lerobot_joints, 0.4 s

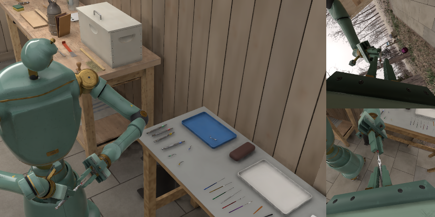R joints 90 20 -62 56 -108 115 -125, 588 -73 241, -23 64 -74, 85 50 18, 9. L joints 58 38 -66 107 -3 -2 108, 551 -6 225, 51 -86 8, 63 31 -72, 18. Torso joints 287. Camera 1563 -346 1291, -67 47 -57, 56 83 2
{"right_j1.pos": 90.2, "right_j2.pos": 20.3, "right_j3.pos": -62.2, "right_j4.pos": 55.7, "right_j5.pos": -107.8, "right_j6.pos": 114.7, "right_j7.pos": -125.1, "right_grip.pos": 8, "left_j1.pos": 57.5, "left_j2.pos": 37.9, "left_j3.pos": -65.9, "left_j4.pos": 107.1, "left_j5.pos": -3.0, "left_j6.pos": -1.7, "left_j7.pos": 107.8, "left_grip.pos": 16, "t1.pos": 287.1}

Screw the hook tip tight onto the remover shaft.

{"right_j1.pos": 90.3, "right_j2.pos": 20.3, "right_j3.pos": -62.2, "right_j4.pos": 55.8, "right_j5.pos": -107.8, "right_j6.pos": 114.7, "right_j7.pos": -125.1, "right_grip.pos": 0, "left_j1.pos": 57.5, "left_j2.pos": 37.9, "left_j3.pos": -65.2, "left_j4.pos": 107.5, "left_j5.pos": 25.7, "left_j6.pos": -2.8, "left_j7.pos": 132.1, "left_grip.pos": 16, "t1.pos": 287.2}
